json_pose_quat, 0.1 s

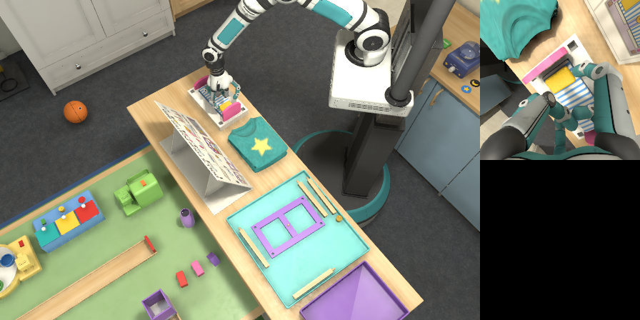R 586 102 97, -16 16 -97, 70 -68 -22, 39, tips 0 28 101, 43 -14 146, 16 22 108, -16 22 108, -43 -14 146. Base. Camera 279 1146 1518, 11 -47 -87, -98 -18 -3
{"arm": {"position": [0.586, 0.102, 0.097], "rotation": [0.104, -0.915, -0.388, 0.041], "gripper": 0.039, "thumb": [0.000, 0.028, 0.101], "index": [0.043, -0.014, 0.146], "middle": [0.016, 0.022, 0.108], "ring": [-0.016, 0.022, 0.108], "little": [-0.043, -0.014, 0.146]}, "base": [0.000, 0.000, 0.000]}

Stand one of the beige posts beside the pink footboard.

{"arm": {"position": [0.566, 0.118, 0.127], "rotation": [0.105, -0.915, -0.388, 0.042], "ring": [-0.016, 0.021, 0.109]}}
